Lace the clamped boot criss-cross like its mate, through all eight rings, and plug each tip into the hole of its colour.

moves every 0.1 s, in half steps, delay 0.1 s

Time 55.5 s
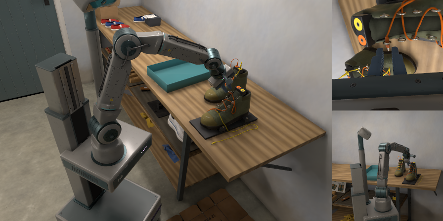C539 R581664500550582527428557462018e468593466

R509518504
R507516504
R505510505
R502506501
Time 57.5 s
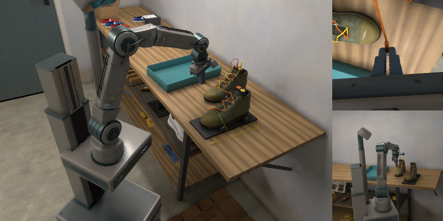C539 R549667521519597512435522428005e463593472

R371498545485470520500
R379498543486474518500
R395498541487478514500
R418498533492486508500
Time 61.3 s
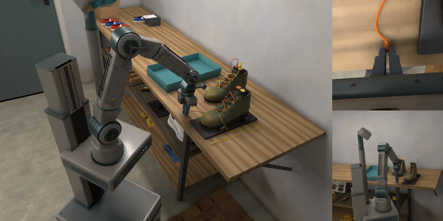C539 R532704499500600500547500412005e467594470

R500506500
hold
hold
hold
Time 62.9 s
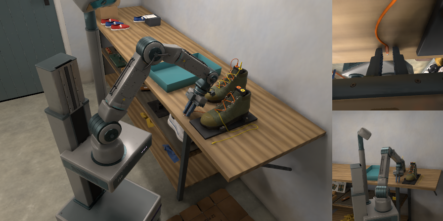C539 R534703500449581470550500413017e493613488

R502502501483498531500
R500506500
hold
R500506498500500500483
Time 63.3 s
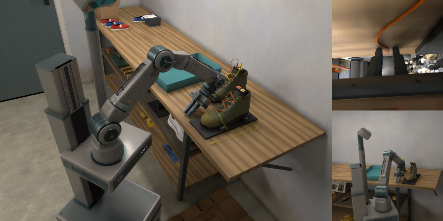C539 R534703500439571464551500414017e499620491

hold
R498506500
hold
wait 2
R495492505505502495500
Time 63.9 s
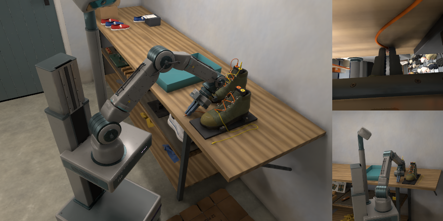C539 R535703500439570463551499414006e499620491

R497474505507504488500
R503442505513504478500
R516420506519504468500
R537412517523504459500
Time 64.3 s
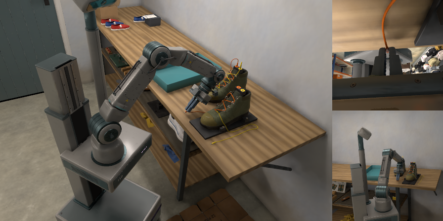C539 R535696501446579470549500413006e494614488

R557412529525504452500
R574412539526502448500
R579410544529500445500
R583412541529500445500
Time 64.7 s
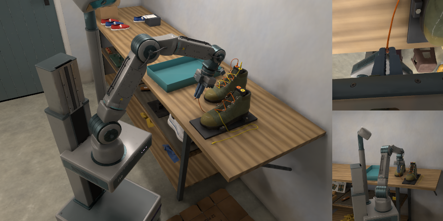C539 R547677507476596487547500412006e484604480

R584416537529500445500
R588422523530500441500
R591428508534500438500
R595438484535500435500
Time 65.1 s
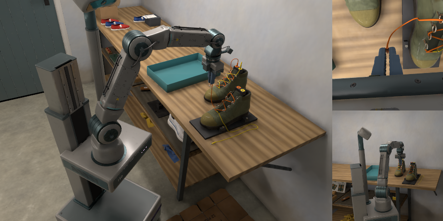C539 R565661514516598508547500412006e476598474

R599448467535502433500
R590460457532502440500
R577472454525500450500
R556490453515500469500
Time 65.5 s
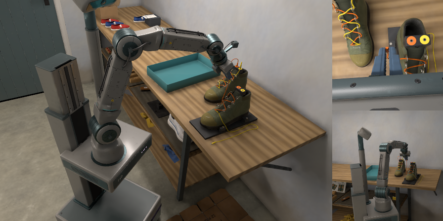C539 R585650507557576531548500412006e468593463

R537508458506502484500
R521514468
R512512481501500498500
R505506488
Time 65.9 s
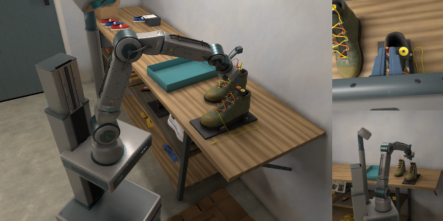C539 R591651500563571533547499412006e469593461

hold
hold
hold
hold
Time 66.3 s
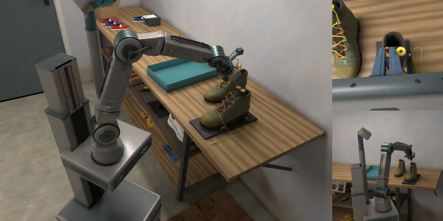C539 R591652499563570533547500412006e470593461

hold
hold
R502504500
R504510501
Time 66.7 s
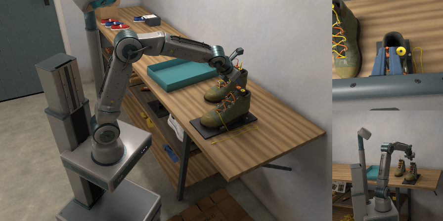C539 R591652499563571533547500412006e470593461

R505514503e507504511
R505514503500500502500
R505510503
R506510500
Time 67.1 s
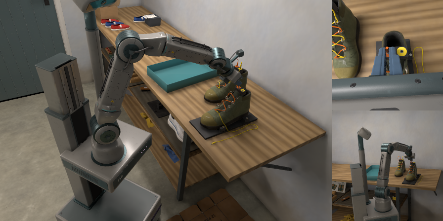C539 R592654500562571533547500412006e471594462

R502510501
R502512501
R500514500
R500514500
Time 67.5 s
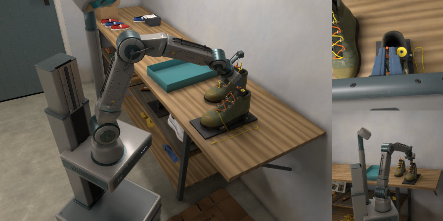C539 R592656500562571534547500412006e472594462

hold
hold
hold
R500508500
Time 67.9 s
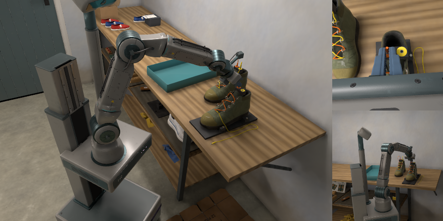C539 R592656500563570534547500412006e472594462

R500504500
R500502500499500502510
R500502500499500502508
hold
R500494500494500510500
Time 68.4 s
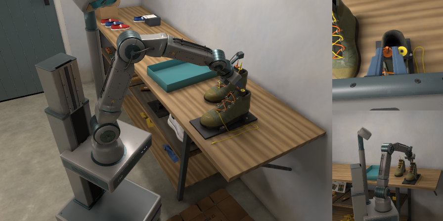C539 R592656500562571533547500412015e472594462

R502488501488498519500
R505480505480498536500
R505474503475500548500
R504476501476500545500
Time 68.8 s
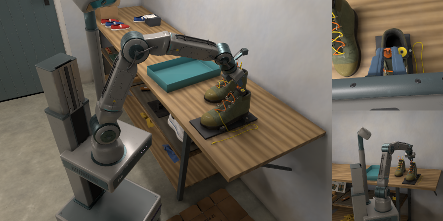C539 R593654500552581528548500412014e477597466

R502484500482500534500
R500490498490500519500
R498496500
hold
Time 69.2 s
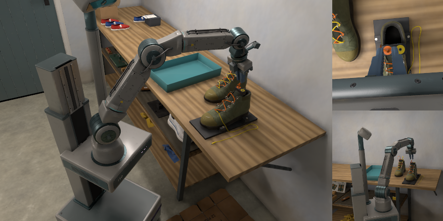C539 R594650501529594516547500412014e491605472

hold
hold
R500500500500500500487
hold
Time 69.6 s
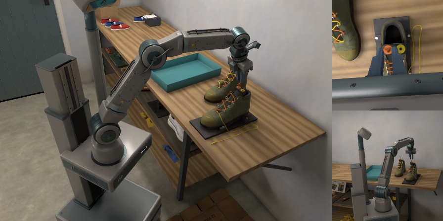C539 R594650501529594516547500412014e491605472

hold
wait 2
R500506500
R500512500
R498514500
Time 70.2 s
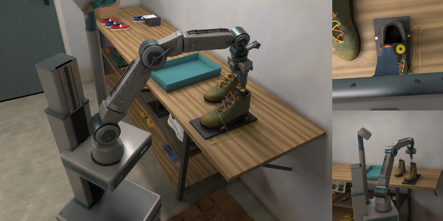C539 R594650501529594516547500412000e491605472

R498514500
R500516500
R502518501
R502524501500500500500
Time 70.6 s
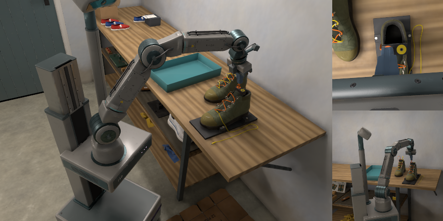C539 R593653501530594516547500412000e490605472

R505528503
R504526501
R506530500
hold
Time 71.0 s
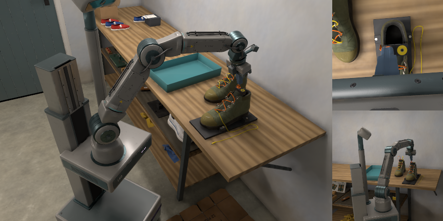C539 R593654501531594516547500412000e490605472

hold
R504526501
R504520501
R502508501
R500492500
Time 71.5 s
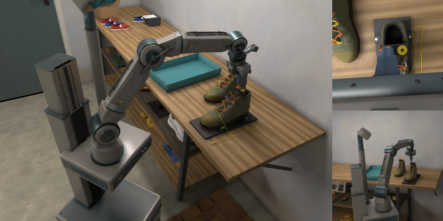C539 R593654501531594516547500412000e490605472

R496470493499500504500
R488452478497500505540
R469474444494500510540
R451512413492500517540
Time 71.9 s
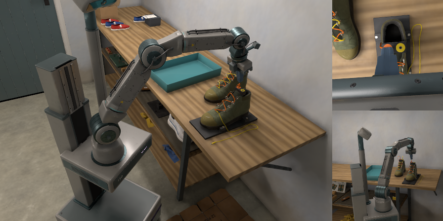C539 R592648498528595515547500412021e490604470

R438538392489498521512
R435542389487498522500
R437546388487498522500e472480478
R438548392489500521500
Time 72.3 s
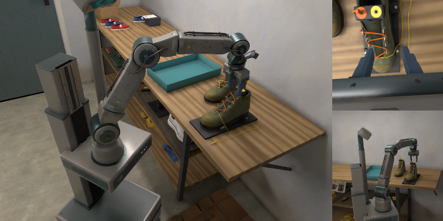C539 R581654479516598508548500412049e484600465

R445562405490498519500
R452578417491498515500
R464604439493498512500
R476620461
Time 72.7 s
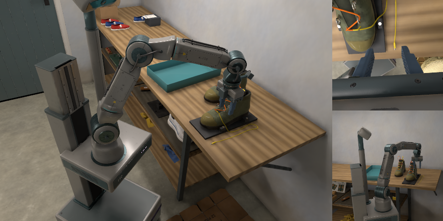C539 R570666459503600502549500413049e480597460

R486622477499498502500
R492612484
R496582493
R499552496
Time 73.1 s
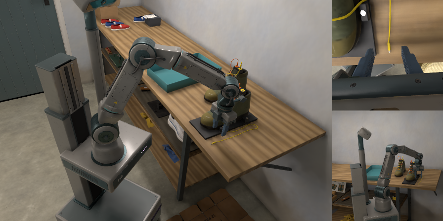C539 R566690453500600500550500414049e484599460

R500522500
hold
hold
hold
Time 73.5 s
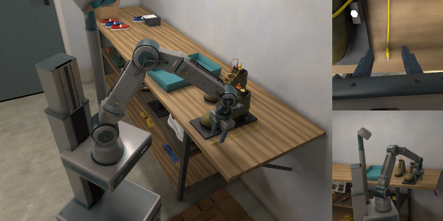C539 R566697453500600500550500414049e487600460

hold
R500506500500500500469
R499514502
R499526502500498500500
R499530502
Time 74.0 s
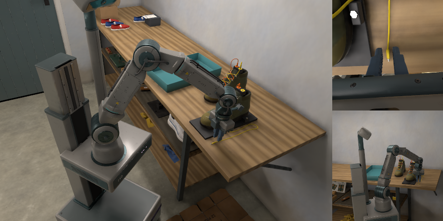C539 R566699453500600500550500414018e487601460

R500530500
R500522500
R500516500
R500510500
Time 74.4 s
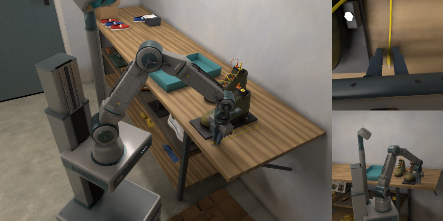C539 R566705453500600500551500414017e490602460

R500506498
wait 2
R498502500500496500500
R498498500500494500500
R498500500
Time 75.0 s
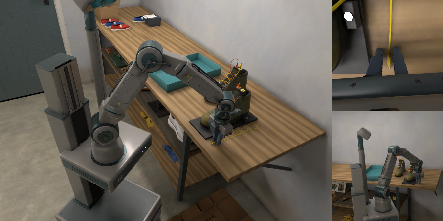C539 R566705453500600500552500414018e489602460

R500502498
hold
hold
R500502498500500500483
hold
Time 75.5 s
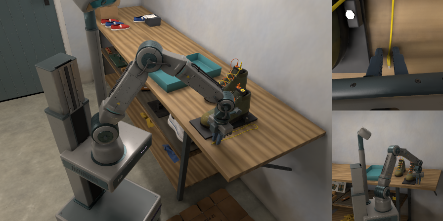C539 R565705453500600500553500415017e489602460

hold
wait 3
R498486500500506502500e496498509
R500468502500514500500
R505440505501526498500
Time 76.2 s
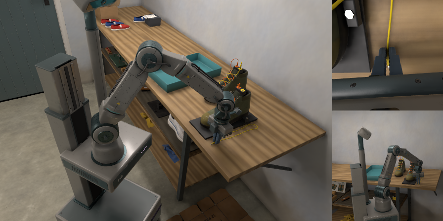C539 R565704453500600500552500415005e489602461

R510420508503540495500
R520412515506556492500
R527414524509570487500
R530422530510576483500
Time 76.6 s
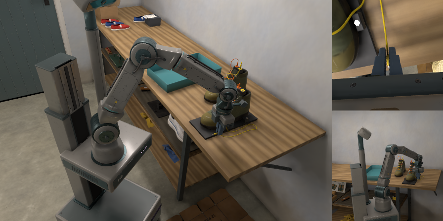C539 R567690455504600502527500404005e484599462

R528428530512578481500
R522444531513578478500
R515462533514578476500
R505482536516576473500
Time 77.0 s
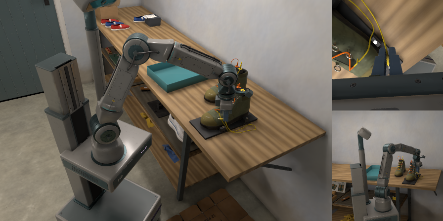C539 R573675461519598503473508404005e477596463

R501494537515574469500
R497502538515574469500
R495504538515570469500e456492521
R495508538512556474500
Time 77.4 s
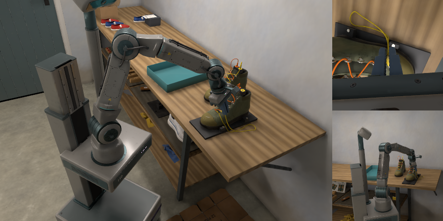C539 R574673469540592498432528432005e467592465

R496510540510540481500
R500514539506522490500
R501516537
R500514531
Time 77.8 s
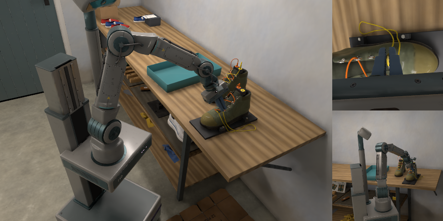C539 R573675477551585491421543456005e462592470

R499510521
R499504513
hold
hold
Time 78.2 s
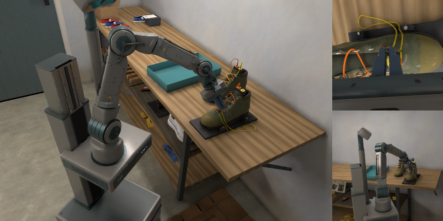C539 R573677482551585490420543457005e463593473

hold
R500502502503500503500
R500504506507498504500
R500506508512494507500
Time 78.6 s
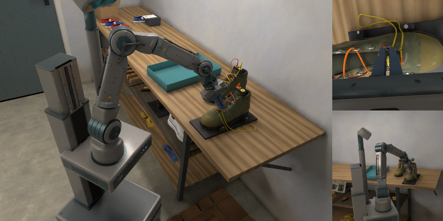C539 R573677482550586492420542457005e463593473

R499506511517490508500
R497506513514492507500
R493506514507496504500
R493504514502498501500
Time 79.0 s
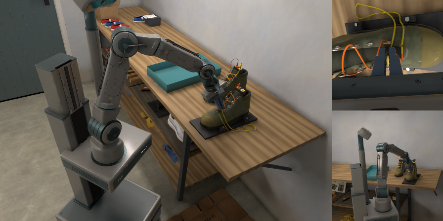C539 R573679484546589502420542457005e465593470

R495504512502500501500
R496504509502500501500
R498504507
hold
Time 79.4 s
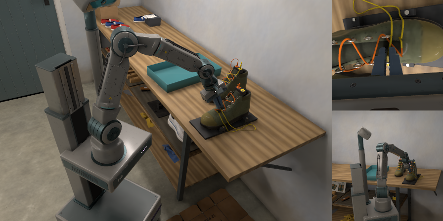C539 R572680487545589503420542458005e465593470

R499502502
hold
hold
R500502500500498500510
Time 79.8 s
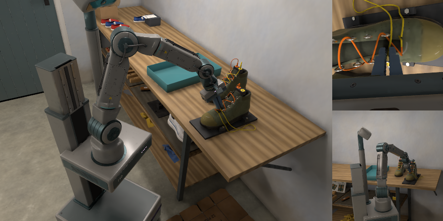C539 R571680487545589503420542458005e465593470

R500502500500498500509
R500500498500500500500
hold
hold
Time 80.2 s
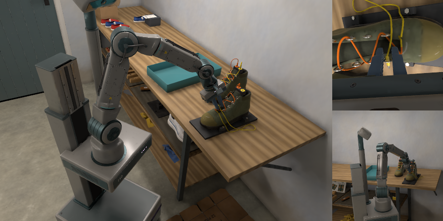C539 R571680487545589504420542457014e465593470

R496490499
R490482501502500501500
R485478512509496504500
R481484523517490508500
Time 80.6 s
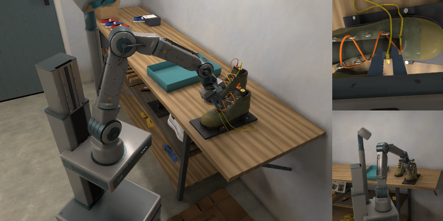C539 R570677487544589505420542458014e464593469

R484492527519488510500
R487498524517490510500
R494502516512494505500
R498502507505498503500
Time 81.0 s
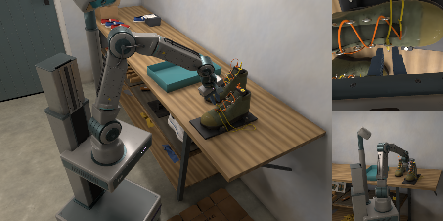C539 R567676492538591519420542457014e464592466

hold
hold
R502504500500500500503
R502508500
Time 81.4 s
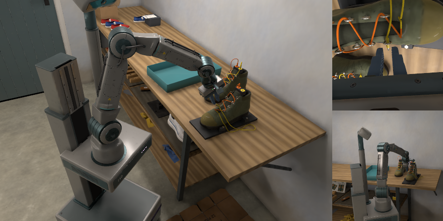C539 R567676493537591520420542457014e464592466

R505516503
R507518504
R507518502
R504512501
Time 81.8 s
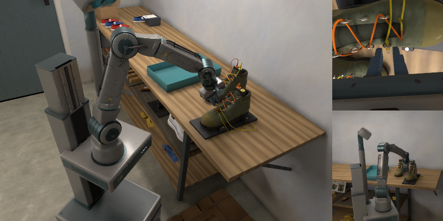C539 R568680493537591520420542457017e466593467

hold
R500502502500500500483
R500500500
hold
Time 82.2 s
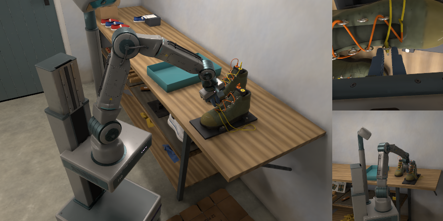C539 R569681494537591520420542457006e467593468

hold
R500500500
R496500507
R490500517498500500500
R472500536492492508500
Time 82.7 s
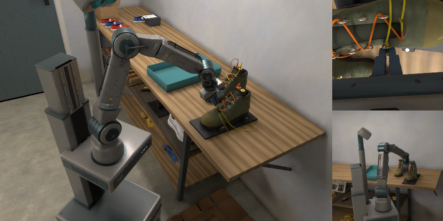C539 R568681494537591520420542457005e467593468

R453502549485482520500
R431516546476464529500
R418534533471446532500
R411552514470434528500
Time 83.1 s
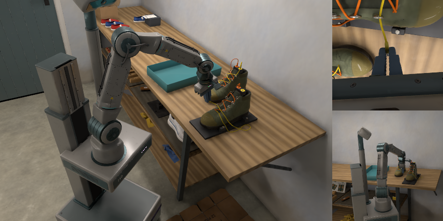C539 R557683503521597513425524439005e466594471

R411564500475430525500
R422568495484442518500
R439568497489458513500
R460562504493478506500e505508521
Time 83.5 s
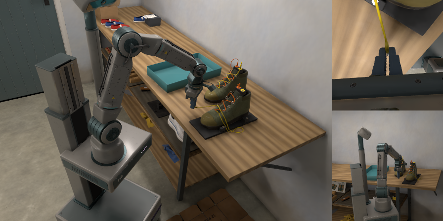C539 R541696503502600502457502410005e467595473

R475552506
R486532503500498500500
R496518501502500500513
hold
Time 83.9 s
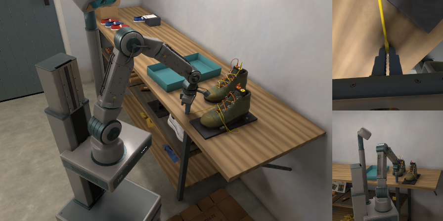C539 R536705504500600499463500407005e469596477

hold
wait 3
R505504495
R513502493
R528502487500502500500
